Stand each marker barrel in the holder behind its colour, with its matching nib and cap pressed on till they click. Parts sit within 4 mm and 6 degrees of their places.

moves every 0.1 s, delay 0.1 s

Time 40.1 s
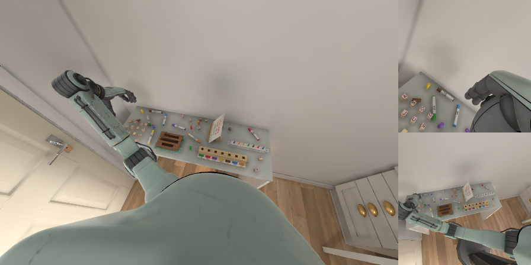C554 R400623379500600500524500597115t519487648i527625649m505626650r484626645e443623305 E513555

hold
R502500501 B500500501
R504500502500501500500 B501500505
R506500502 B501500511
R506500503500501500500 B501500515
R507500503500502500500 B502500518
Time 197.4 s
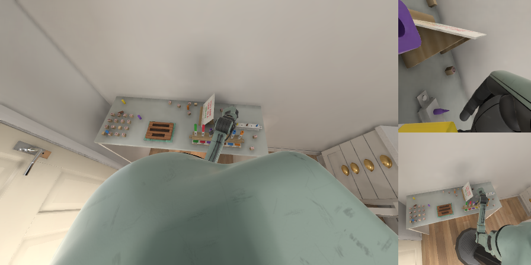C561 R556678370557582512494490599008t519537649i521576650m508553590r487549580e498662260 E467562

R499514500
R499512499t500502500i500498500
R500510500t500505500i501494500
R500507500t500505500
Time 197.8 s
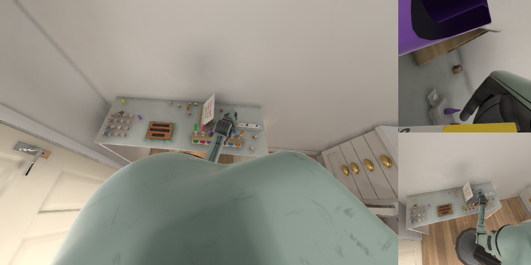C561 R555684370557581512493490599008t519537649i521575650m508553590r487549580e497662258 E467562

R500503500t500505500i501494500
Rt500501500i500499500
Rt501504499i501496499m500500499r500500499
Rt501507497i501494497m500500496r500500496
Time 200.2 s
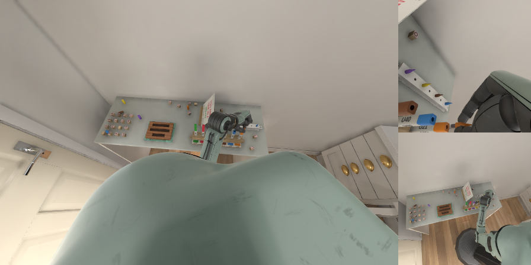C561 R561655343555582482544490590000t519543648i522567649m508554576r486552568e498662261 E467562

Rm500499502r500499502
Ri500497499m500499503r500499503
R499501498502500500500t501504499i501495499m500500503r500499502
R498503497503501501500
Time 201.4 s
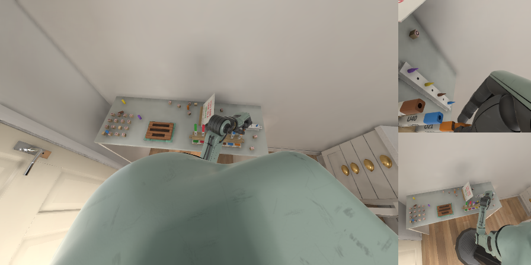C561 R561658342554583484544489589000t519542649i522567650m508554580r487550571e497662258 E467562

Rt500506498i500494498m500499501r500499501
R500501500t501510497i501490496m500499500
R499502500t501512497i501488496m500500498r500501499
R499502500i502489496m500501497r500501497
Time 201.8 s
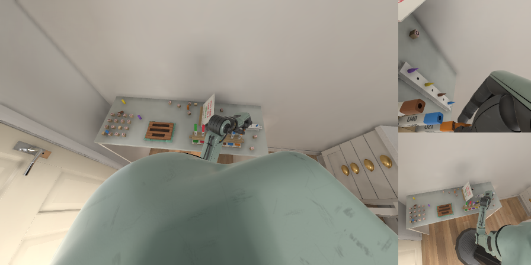C561 R561658342554583484544489589000t519543648i522567650m508553581r487550571e496662258 E467562

R500502500m500501497
R500504500m500501498r500501498
R500507500m500500498
R500508500t503514496i502486495
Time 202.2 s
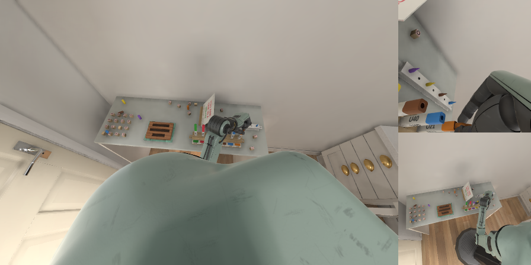C561 R561659343554583484544488589000t518544649i522567650m508554577r487551568e496663257 E467562

R500509499t504516494i503483493
R501509499t505518493i504480492
Rt505520493i504478491
R501508500t506522492i504475489
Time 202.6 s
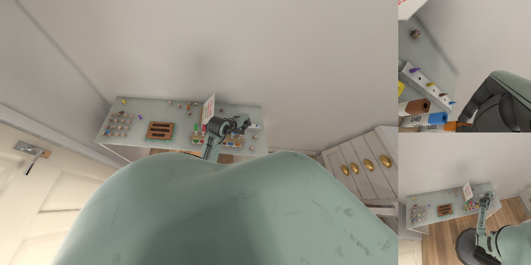C561 R561660343554582485544487589000t517545648i522567650m508554576r486552568e496663257 E467562

Rt506523491i504474488
Rt505518494i503480492
R501504499t502506498i501493498
R501501499t501500500i500501500
R501501500t500499500
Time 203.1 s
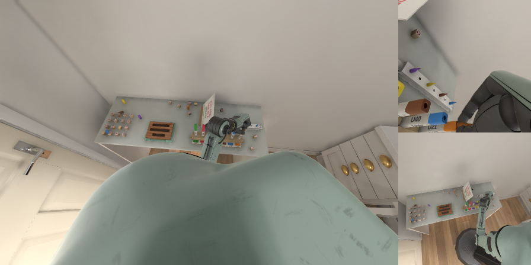C561 R561660343554583484544488589000t517545648i522567650m508554576r486552568e496663257 E467562

R500500500
R499496500t500499500i501500500
R498490500t500497500i500503500
R498480500501499500500t501494500i499506500m500499503r500499503
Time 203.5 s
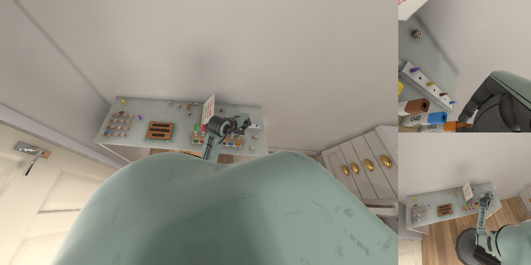C561 R561659342554583484544489589000t517543648i522569650m508554576r486552568e496663257 E467562

R500474500501498501500t502495501i499506500m500500505r500497507
R517476504500496504500i499503500m500497507r500497508
R535482509501494506500t502499500m499499508r500499506
R545499518501493506500t501500500m499501505r500500505
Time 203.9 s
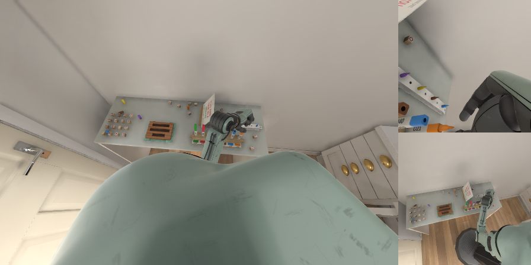C561 R563649343552584486541489590008t518537649i521575650m508552581r487549574e500662265 E467562

R546517527501494504500m500502504
R542529531501496503500m500500503
R537535532502496503500m500500503
R533539530502496502500m500500502
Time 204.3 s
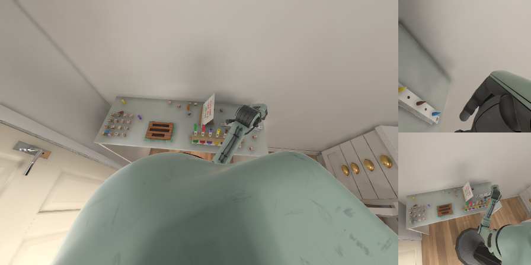C561 R582655354547588491534491593008t519537649i521575650m508553587r487549579e510658274 E467562

R529541527502497502500
R520537520502497501500
R511530512501498501500
R503518506501499500500
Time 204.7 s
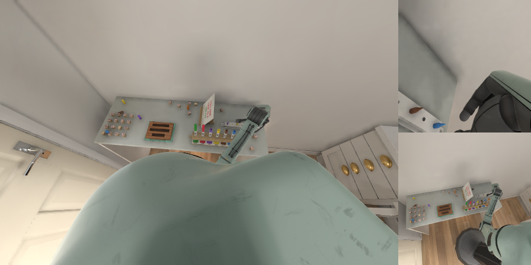C561 R594671365543590495530491595008t519537649i521575650m508553589r487549579e516656277 E467562

hold
R499501500
hold
hold
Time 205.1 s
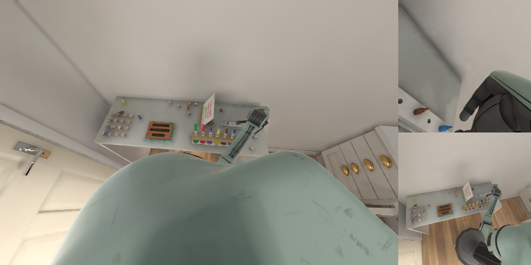C561 R596676367543590496530490595008t519537649i521575650m508553589r487549579e516656277 E467562

hold
R499501500
R499504500
R499508500
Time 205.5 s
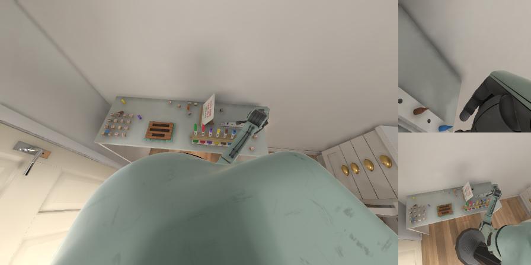C561 R596676367543590496530490595008t519537649i521575650m508553589r487549579e516657277 E467562

R500512500501500501500
R500515500
R500515499500500500500
R499512500t500502500i500498500
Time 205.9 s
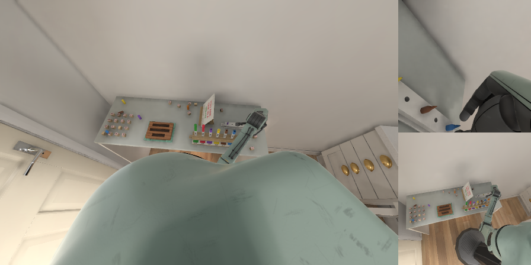C561 R596681367542590496530490595008t519537649i521575650m508553589r487549579e515657275 E467562

R499509500t501505500i501495500
R500506500
R500503500t500505500i500495500
R500501500t500504500i500496500
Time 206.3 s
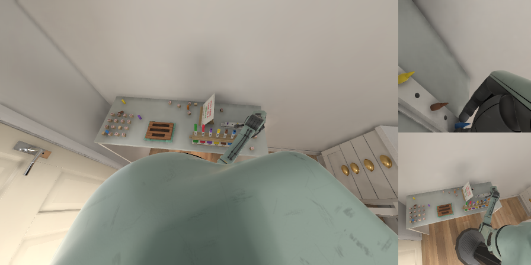C561 R595685367543590496530490595002t520541649i522571650m508553589r487549579e514658274 E467562

Rt500502499i500497499
Rt501505498i501494497m500500496r500500497
Rt501506498i501492497
Ri501493498m500500496r500500496
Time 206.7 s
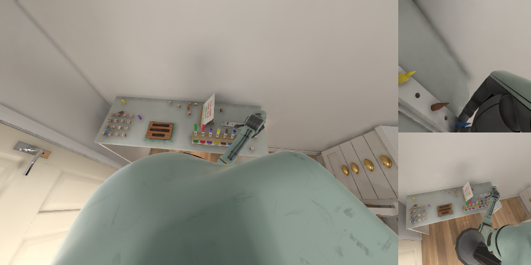C561 R595685367543590496530490595000t519543648i521570650m508553588r487549579e514658274 E467562

R500500500t501507498i501491498m500500496r500500497
R500496500t501508497i501490497m500500496r500500497
R500490499t501507498i501492497m500500496r500500497
R499481499500501500500t501505498i501496498m500500496r500501497
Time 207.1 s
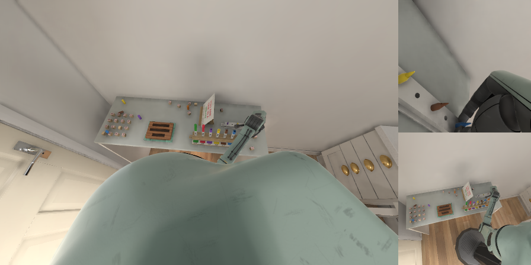C561 R595685367543590496530490595000t519543648i522568650m508553583r487549574e514658274 E467562

R496474498500502500500t500502499i500499499r500501497
R489463496500503500500r500501498
R482455492500505500500t501503500
R475452487500506500500t501504499i501496499
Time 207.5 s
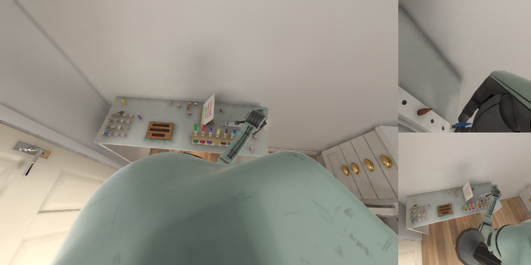C561 R593673366543590496532489594000t519543648i522569649m508553579r487550570e514657276 E467562

R469454484499507501500t501505499i501495499r500501499
R463460481499508501500t501506498i501494498m500501498
R458466479499508501500t501507498i501493498r500501498
R453476476499509501500t501508498i501493498m500501498
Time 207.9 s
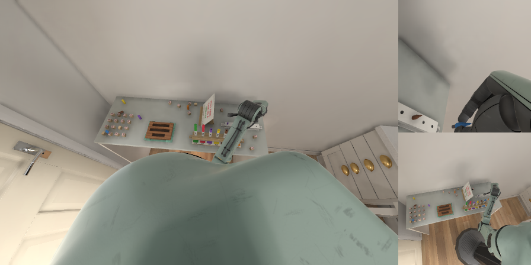C561 R580654359542590492541489590000t519543648i522568649m508553578r486551569e511657278 E467562

R451485475499509500500
R451499475499510500500i501492498
R455511477499510501500t501508498
R469520485499508501500
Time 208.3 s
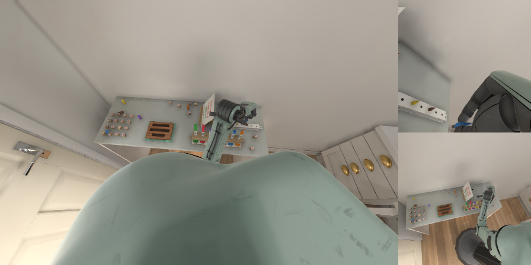C561 R559647348541590487553489584000t519544648i522568650m508554576r486551568e503660273 E467562

R484522493499505501500
R495515497499503501500
R499506499
Rt501507498i501494498
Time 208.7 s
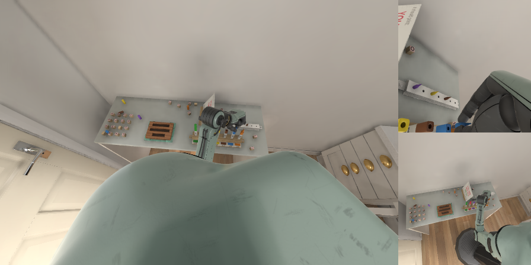C561 R550655344539591483560490579000t519544648i522568650m508554576r486551568e497662265 E467562

Rt501503499i500497499m500500501
Rm500499502r500499502
R498501500m500499503
R498503499m500499503r500499503
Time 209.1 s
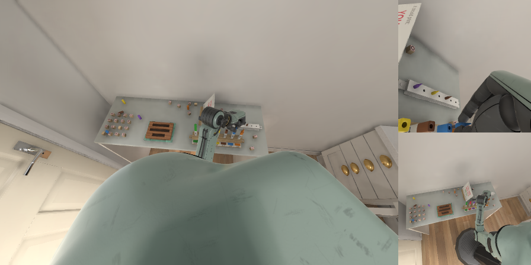C561 R550655344538591482560490579000t519543648i522568650m508554577r487551568e497662265 E467562

R500505499500500501500
R502505500
R502504500
R501504500
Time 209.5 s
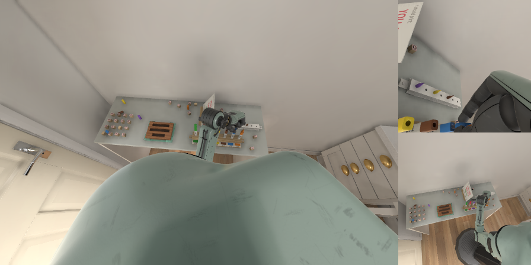C561 R550657344537591482560491579000t519543648i522568650m508553580r487550571e497662264 E467562

hold
hold
hold
R499501500t501507498i501493498
R499502500t501511497i502489497m500500499r500501499
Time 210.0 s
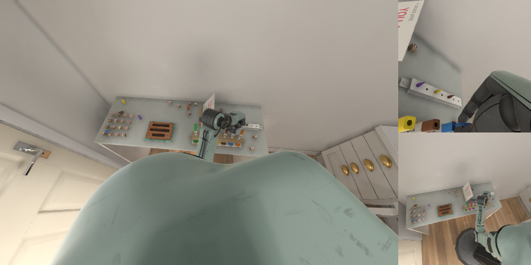C561 R550658343537591482560491579000t519543648i522568650m508553580r487550571e497662264 E467562

R500502500i502489496m500501498r500501498
R500502500t502512497m500501497r500501497
R500504500
R500507500m500500498
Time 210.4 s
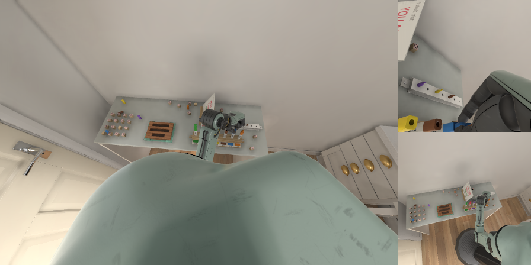C561 R550658343537591482560490579000t519544648i522567650m508554578r487551569e497662263 E467562

R500508500t502512496i502488496
R500509500t503515495i502485495
R500509500t504517494i503482493
Rt505519493i504479492r500500499
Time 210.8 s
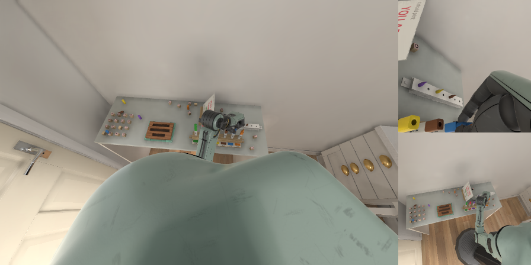C561 R550660344538591483560490579000t518546648i522568650m508554576r486551568e497662262 E467562

Rt506521492i505476490
Rt506523491i505474489
Rt504518493i504480492
R500504499t501506498i501493498
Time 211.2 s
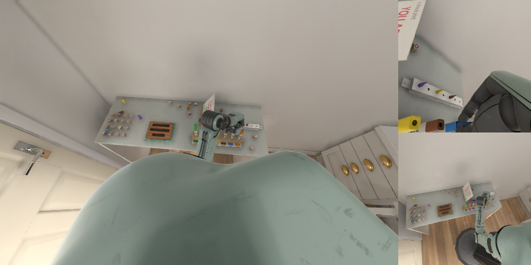C561 R550660344538591483560489579000t517546647i522568650m508554576r487551567e497662262 E467562

R500501499t500499500i501500500
R501501500i500501500
R501500500t501500500i500501500
R499496500t501500500i500501500
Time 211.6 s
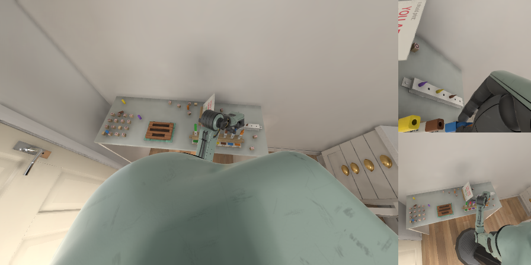C561 R550659344538591483560490579000t517544648i522570650m508554576r487551567e497662262 E467562

R499491500t501497500i500503500
R498484501500499500500t501494500i499505499m500499503r500499504
R499478502500498500500t501494501i499504500m500500505r500497507
R506472508500495500500t501496501m500497507r500497508
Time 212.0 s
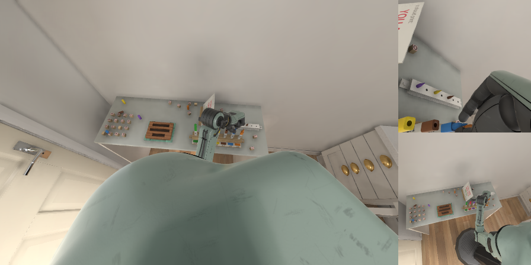C561 R550655344538591483560490580003t518541648i522573650m508553577r487551568e497662265 E467562

R517470516500492499500m500499508r500499507
R530481524499490499500r500500505
R539497530499490500500t501500500m499502504
R541510532500491500500m499500503r500500502
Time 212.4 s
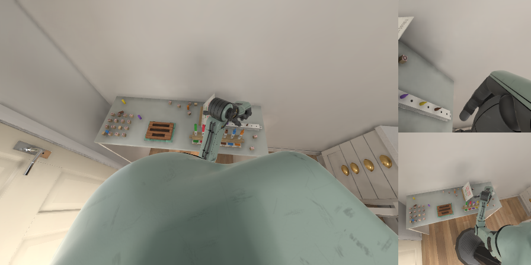C561 R557645350540591486551490586007t519537649i521576650m508552586r487548578e503659277 E467562

R539520530501491499500m500500503
R534531526501491499500
R528539522501491499500
R519546515501492499500
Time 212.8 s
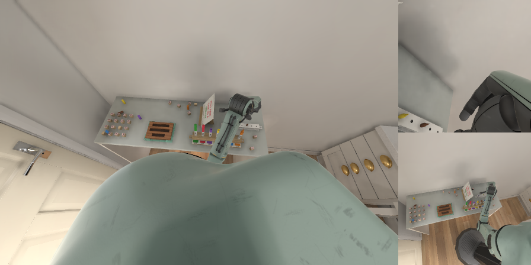C561 R574653364542591491539492592007t519537649i521576650m508552590r487548580e511656281 E467562

R510549508501494499500
R504542503
R500531500501498499500
R499517499
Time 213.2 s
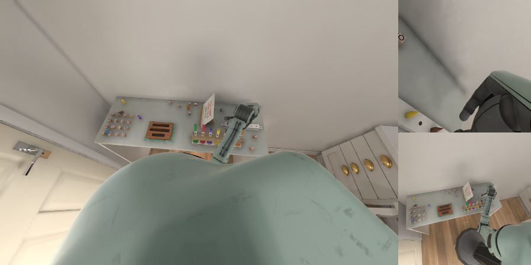C561 R580671368543590495530491595007t519537649i521576650m508552590r487548580e510658276 E467562

R500506499
hold
R499501500
hold
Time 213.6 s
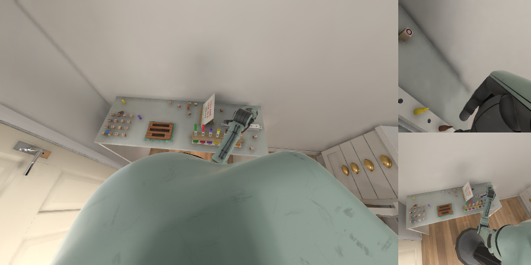C561 R580676368543590496529491595007t519537649i521576650m508552590r487548580e508659273 E467562

hold
R500504500500500501500
R500508500
R500512500
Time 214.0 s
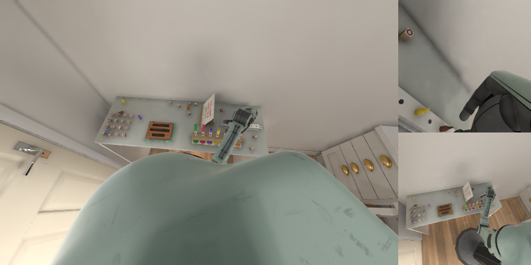C561 R579676368543590496529491595007t519537649i521576650m508552590r487548580e508659273 E467562

R500514500
R500514500
R500512500t500502500i500498500
R500509500t500505500i500494500
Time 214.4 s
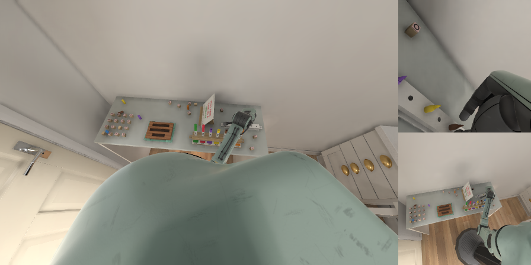C561 R580682368542590495529491595007t519537649i521576650m508552590r487548580e507659272 E467562

R500507500
Rt500505500i501494500
Rt500501500i500498500
Rt501504498i501494498m500500498r500500499
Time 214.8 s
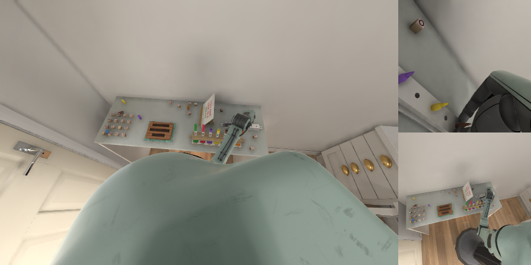C561 R580685368543590496529491595000t519542649i521570651m508552590r487548580e507660271 E467562

Rt501505498i501494498m500499496r500500496
Rt501504499i501495498
Rm500500496r500500496
Rm500500496r500500497
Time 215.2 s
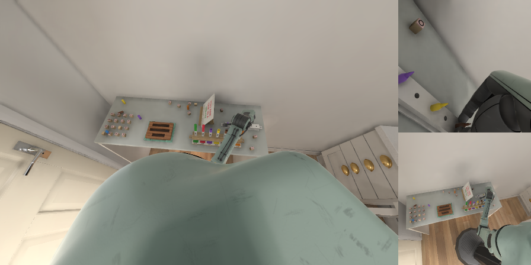C561 R580685369543590496529491595000t519542648i522569650m508551586r487548576e507660271 E467562

R500495499t501505499i501494499m500500496r500501497
R499489500m500500497r500501497
R498481502501502500500t500505499m500501497
R494474503500504500500t500507498i500494498r500501498
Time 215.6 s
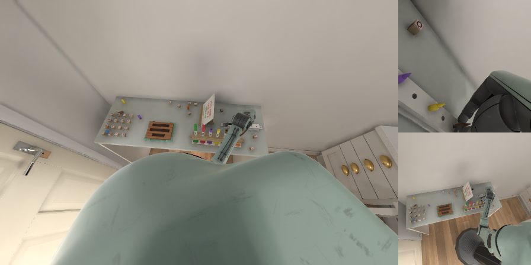C561 R579683368543590496529491595000t520543649i522568650m508552582r487549572e507659271 E467562

R483465502500507500500i501494498m500501498r500501498
R470461499500510500500
R460463490499510500500t501508498i501493498m500501498r500501499
R455466481499510500500i501492498m500501498r500501499
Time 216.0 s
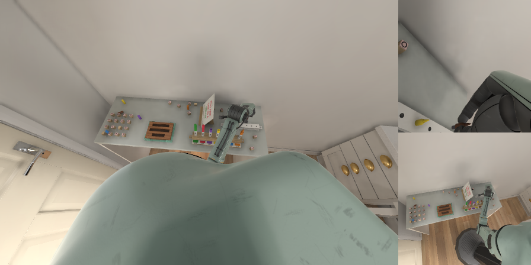C561 R572669369542590492539490592000t519543648i522568650m508553579r487550570e506659275 E467562

R454471473499510500500t501509497i501491497m500501498r500501498
R455475468499509501500t502510497i502490496
R457480465499508501500i502491497m500500499
R460486464499508501500
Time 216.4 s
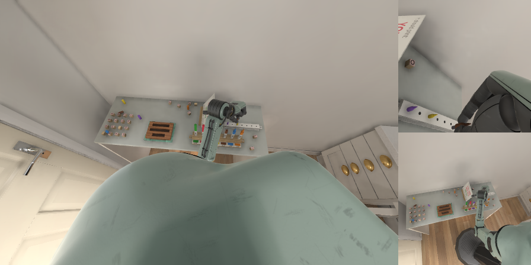C561 R553656358541590487551489585000t519543648i522567650m508554577r486552568e500660273 E467562

R471497472498507501500i501490497m500500499
R483508482498505500500
R493509492499503500500
hold
